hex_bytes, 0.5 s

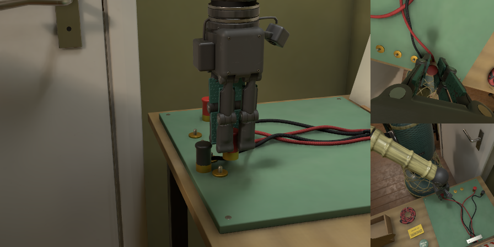R 58 263 652, 0 100 0, 24 0 -97, 19. Camera 323, -1 36 93, 100 2 0

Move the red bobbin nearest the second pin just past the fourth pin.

7A49289248008005AFEE7
